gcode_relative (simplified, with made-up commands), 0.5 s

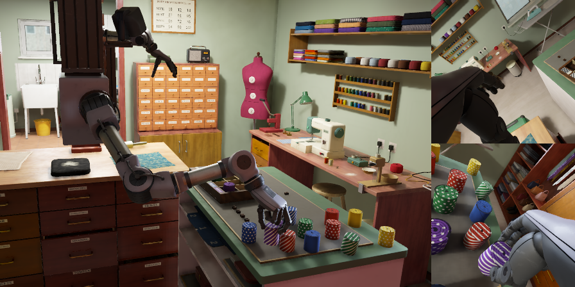R 514 -664 1003, 0 0 -100, 73 -68 0, 39, tips 15 20 124, 23 74 125, 5 73 125, -11 40 62, -27 38 57. L 416 414 1378, 0 0 -100, -100 0 0, 96, tips 15 12 123, 26 -105 124, 5 -106 125, -16 -106 122, -40 -102 103. Base. Camera -53 -1673 1545, 34 91 -24, 94 -34 3

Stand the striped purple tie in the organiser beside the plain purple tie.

T1 G91 G1 X20.6 Y89.4 Z31.2 A0.2 B0.0 C18.6 S22.5
T1 M100 (thumb) 0.1 2.1 -0.2
T1 M100 (middle) 0.0 -1.1 -0.2
T1 M100 (ring) 0.0 0.7 -4.1
T1 M100 (little) -0.1 1.0 -3.4
